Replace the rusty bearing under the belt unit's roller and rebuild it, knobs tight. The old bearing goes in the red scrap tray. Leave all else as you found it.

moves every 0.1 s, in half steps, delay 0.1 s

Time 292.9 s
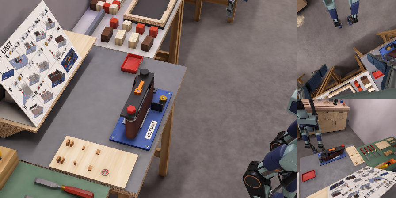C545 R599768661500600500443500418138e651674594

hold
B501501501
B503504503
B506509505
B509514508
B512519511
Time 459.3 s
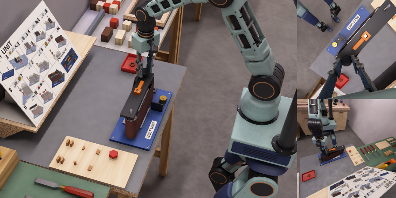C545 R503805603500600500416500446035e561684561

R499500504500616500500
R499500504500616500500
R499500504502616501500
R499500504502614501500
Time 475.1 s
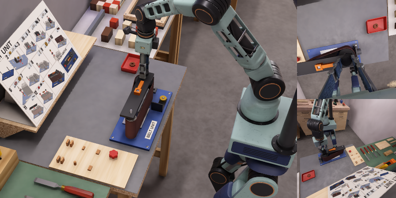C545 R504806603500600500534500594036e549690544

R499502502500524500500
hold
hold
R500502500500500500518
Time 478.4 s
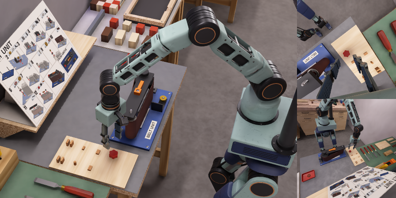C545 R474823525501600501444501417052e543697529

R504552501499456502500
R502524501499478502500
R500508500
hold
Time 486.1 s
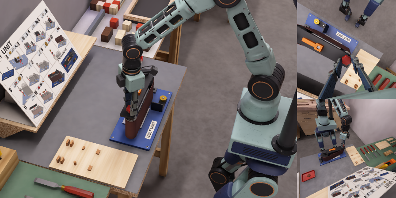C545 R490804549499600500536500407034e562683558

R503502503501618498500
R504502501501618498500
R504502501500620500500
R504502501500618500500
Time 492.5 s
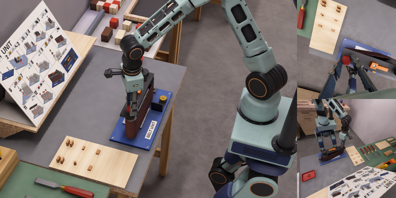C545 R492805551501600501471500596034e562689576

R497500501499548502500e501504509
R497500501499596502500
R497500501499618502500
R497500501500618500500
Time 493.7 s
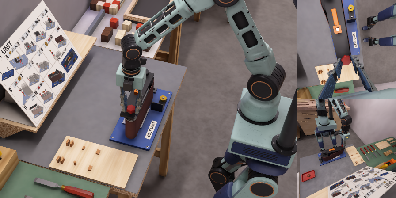C545 R491805549500600499595500468034e562684560

R501500504502620501500
R503500505502620501500
R503500503502620501500
R503500503503618499500
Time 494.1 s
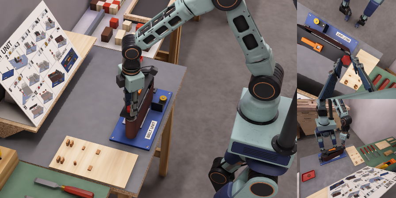C545 R490805549499600499536500407034e562682554

R503500503503620499500
R504500501503620499500
R504500501503620499500
R504500501501618498500
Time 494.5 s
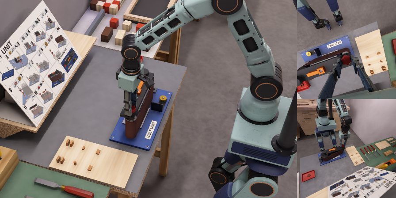C545 R490805550499600500452500412034e561682548

R504500499501618498500
R503500499501616498500
R503500499501618498500
R503500499501618498500
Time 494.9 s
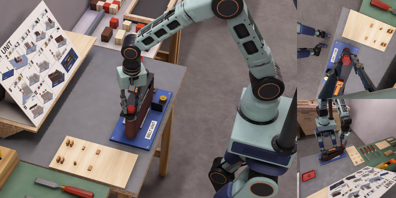C545 R491805551500600500402500482034e561682543

R501500498501616498500
R501500498501616498500
R501500498501616498500
R501500498500616500500
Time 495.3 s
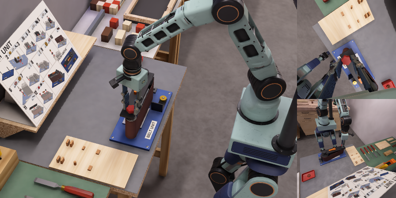C545 R492805551500600500423500563034e561682537

R498500499500618500500
R498500499500612500500
R498500499500590500500
R498500499500568500500e494508473
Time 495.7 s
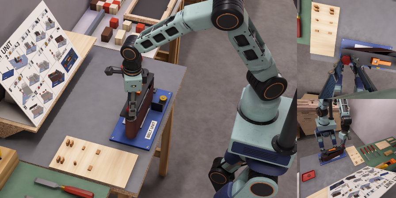C545 R493805550500600500496500600034e560683531

R497500501500558500500e491514455
R499502502500554500515e484528424
R497500501500536500513e486526431
R497500501500514500500
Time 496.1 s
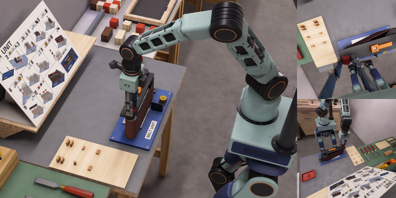C545 R492805550500600500537500593039e558686520

hold
R501500503500496500500
R500500500500460500500e500504494
R500500500500414500500
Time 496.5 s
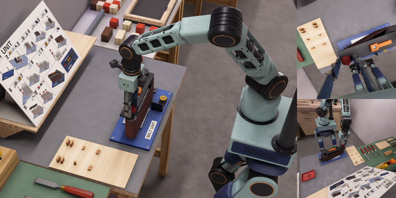C545 R492805550500600500535500594047e558688516

R500500500500390500500
R499498502500384500500
R500498500500384500500
R500500500500384500500
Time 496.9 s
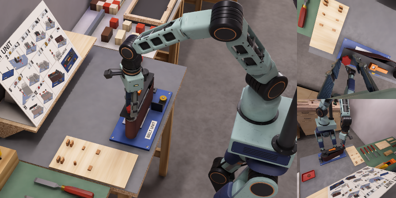C545 R492805551501600500456500590047e558686521

R500500500500384500500
R500500500500384500500
R500500500500382500500
R502500501498382499500
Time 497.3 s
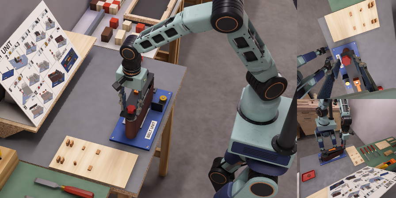C545 R491805551500600501403500525047e560684528

R502500501498384499500
R500500500500386500500
R500500500500384500500
R500500500500382500500
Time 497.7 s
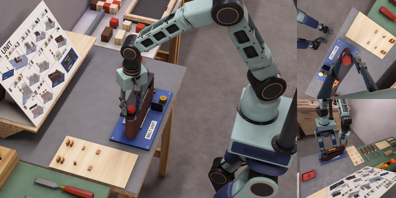C545 R491805550500600501419500442047e560682535

R499500502500384500500
R500500500500382500500
R500500500500384500500
R500500500500384500500
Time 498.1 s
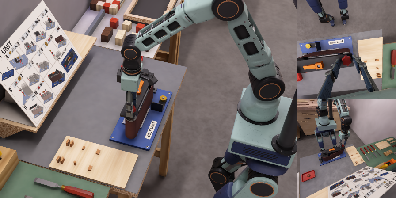C545 R491805550499600500493500400047e561682541

R500500500500384500500
R500502500500386500500
R500502500501384498500
R500500500501382498500
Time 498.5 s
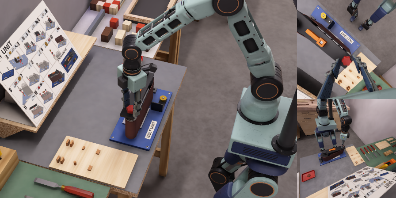C545 R491805549499600500572500430047e561682547

R498498499500384500500
R500498500500384500500
R500500500500384500500
R500500500498384499500
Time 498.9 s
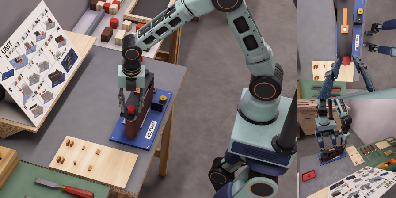C545 R492805549500600500599500510047e562682552

R500500500498384499500
R499502502500384500500
R500502500500384500500
R500500500500386500500e501504523
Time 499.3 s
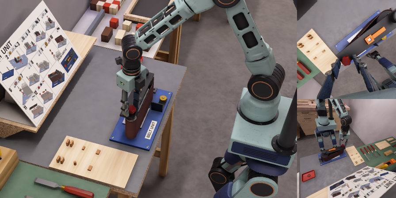C545 R492805550500600500557500582047e562683558

R500500500500402500500
R501500498500426500500e502508528
R502502501500440500500e502514545
R502502501498444499475e502530580
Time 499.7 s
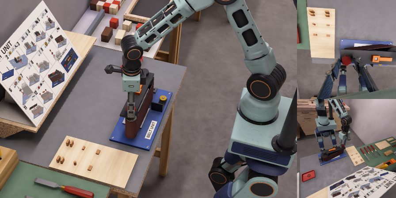C545 R492805550500600501493500600047e562685564

R500500500498462499500e500532578
hold
R499498502500498500500
hold
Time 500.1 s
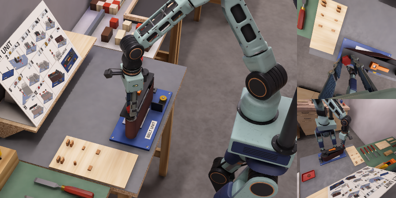C545 R492805551501600500471500596035e562690576

hold
hold
hold
R499498502502548501500e501502503
R499500502502598501500
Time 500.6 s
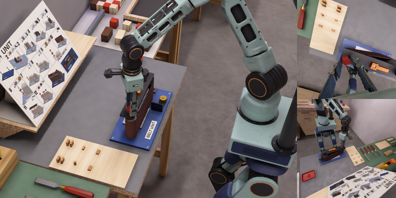C545 R492805551501600500471500596034e562690577

R499500502500618500500
R499500502502616501500e501476450
R499500502502616501500
R499500502502616501500
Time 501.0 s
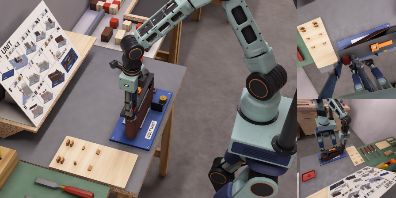C545 R492805550500600499547501588034e562687571

R499498502502618501500
R499498502500616500500
R501498504501618498500
R501498504503618499500
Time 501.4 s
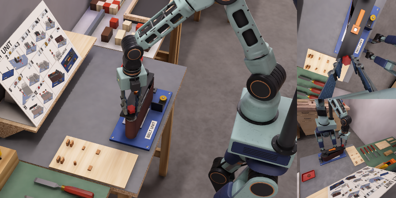C545 R492805549500600499598501521034e562684563

R501498504503618499500
R501498503501618498500
R501498503501618498500
R503498503501618498500
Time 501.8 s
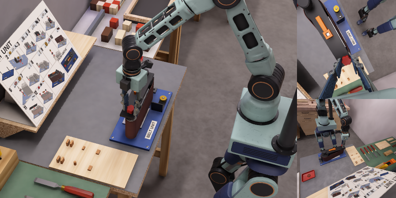C545 R491805549499600500579500438034e562683556

R503498503501616498500
R503498503501616498500
R503498503500616500500
R504498501500616500500
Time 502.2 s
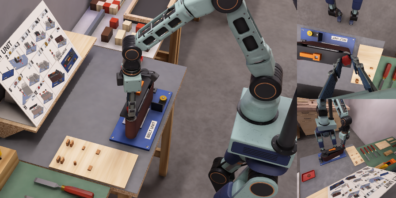C545 R490805550499600500503500400034e561682550

R504498501500618500500
R502498501500618500500
R502500501500616500500
R502500501500616500500
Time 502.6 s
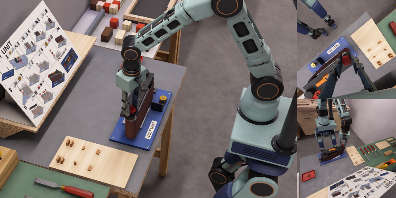C545 R490805550500600501425500434034e561682544

R502500501500618500500
R502500501500616500500
R502500501500616500500
R501500498500616500500
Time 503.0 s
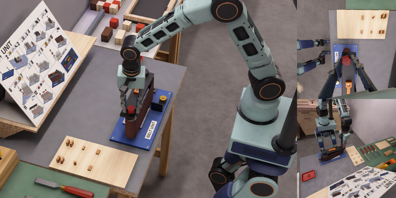C545 R491805551501600501401500514034e560682539

R500500500500618500500
R500500500500616500500
R500498500500616500500
R499498502502612501500
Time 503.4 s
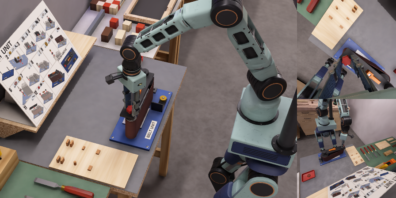C545 R492805551501600500448500585034e560683533

R499498502502592501500
R499498502502570501500e496506472
R499500502500560500500e492514453
R499500502500554500515e486528424
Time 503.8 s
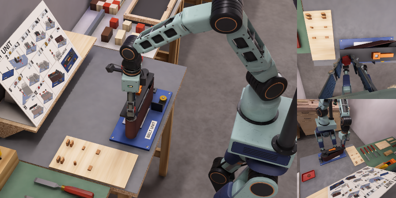C545 R492806550501600499515500599034e559684527

R499498502502532501513e488524438
R499498502502512501500
R499498504
hold
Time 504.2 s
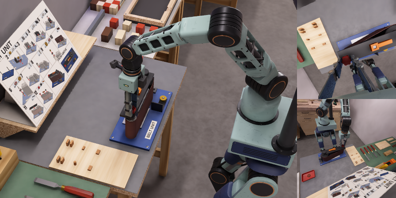C545 R492806550500600499540501592034e557688517

hold
R501500498500490500500
R501502498500450500500e499504496
R500502500501408498500
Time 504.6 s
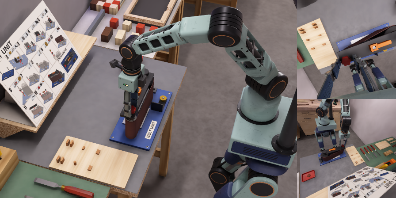C545 R492805550500600500537500593047e557688517

R500502500501388498500
R499500502500384500500
R502500501499382502500
R501498498500382500500
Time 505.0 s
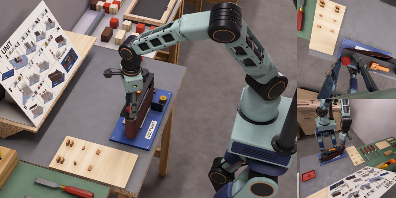C545 R492806551501600500463500593047e558686521

R500498500500384500500
R500500500498384499500
R500500500498384499500
R500500500500386500500
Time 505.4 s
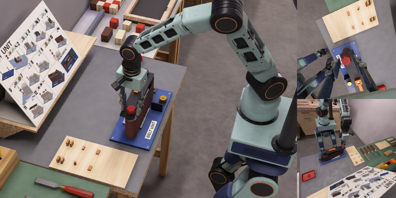C545 R491805551500600501405500530047e559684529

R500500500500384500500
R500498500500384500500
R500500500500384500500
R500500500500384500500
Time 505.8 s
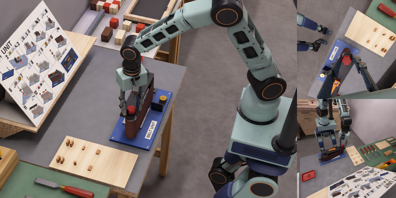C545 R491805551500600501415500447047e560682535

R500500500500384500500
R501500498500384500500
R501500498501384498500
R500500500501384498500
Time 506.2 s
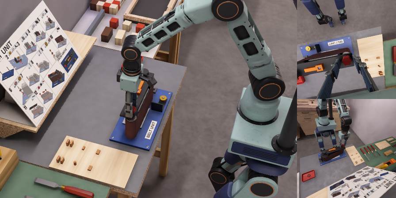C545 R491805550499600501486501401047e561682541

R500502500498386499500
R500502500498382499500
R500500500500384500500
R498498499500386500500
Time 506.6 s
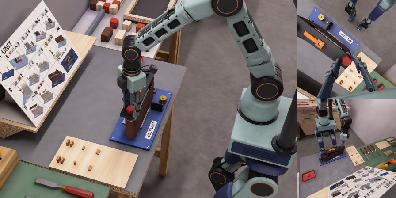C545 R491806549500600500567500426047e561682547

R500500500500384500500
R500500500500384500500
R500500500500384500500
R500500500500384500500
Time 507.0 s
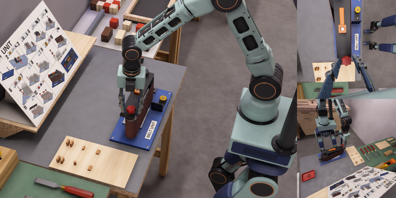C545 R492805549500600500600500504047e561682553

R500502500500384500500
R502502501500384500500
R502500501500384500500
R500498500500388500500
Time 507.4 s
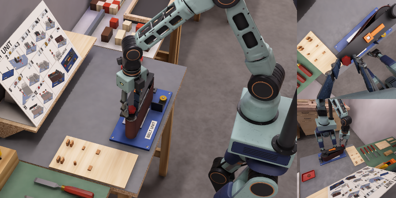C545 R492806550500600500562500579047e562683559

R500500500498408499500
R500502500498430499500e499510531
R500502500500438500500e499518550
R500500500500446500475e498532577
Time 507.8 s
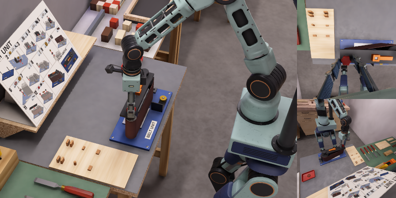C545 R492806551500600500496500600047e562685566

R499498502500470500500e501528561
R499498502500490500500
hold
R499500502
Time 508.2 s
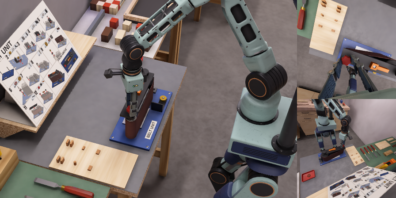C545 R492805551500600500471500596035e562690577

hold
hold
hold
R499500502500538500500e500502506
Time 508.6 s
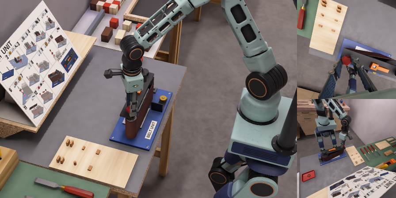C545 R492805551501600500471500596034e562690576

R499500502500576500500
R499500502500592500500
R499500502500594500500
R499500502500594500500
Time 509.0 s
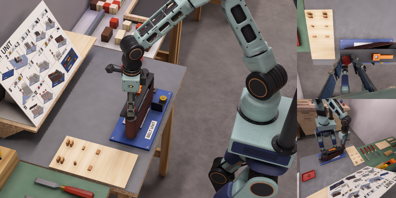C545 R492805550501600500514500599034e562689574

R499500502500592500500
R499500502500592500500
R499500502500592500500
R499500502502592501500
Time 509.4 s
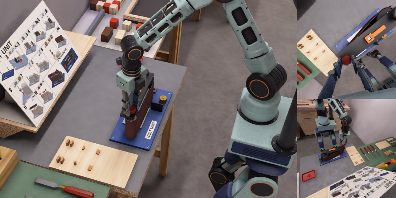C545 R492805550500600499573500568034e562686568

R499500502502592501500
R499500502500592500500
R501500503500590500500
R501500503502590501500
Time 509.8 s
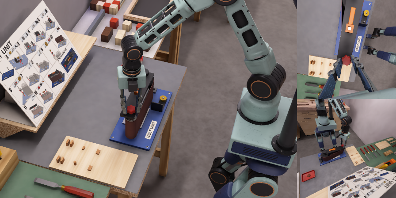C545 R492805549500600499600500506034e562684562

R501500503502592501500
R501500503500590500500
R501500503500590500500
R501500503503590499500
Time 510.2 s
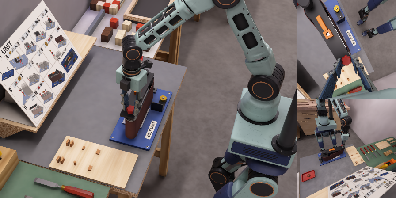C545 R491806549499600499581500441034e562683557

R501500503501592498500
R501498503500590500500
R501498503500590500500
R502498501500592500500
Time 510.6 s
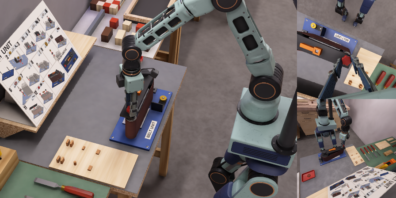C545 R491806549499600500527500404034e561682552

R502498501500592500500
R502498501500592500500
R502498501500590500500
R500498500500590500500
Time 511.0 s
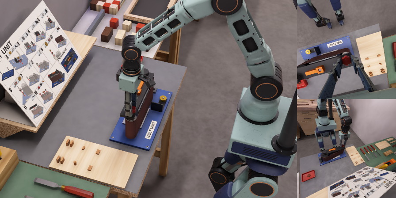C545 R490806550500600500459500409034e561682547

R500498500500590500500
R500498500500590500500
R500498500500592500500
R500498500500592500500
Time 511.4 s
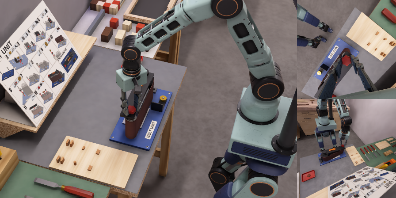C545 R491806551500600500411500454034e561682543

R500498500500592500500
R500498500500592500500
R500498500500592500500
R500498500500592500500
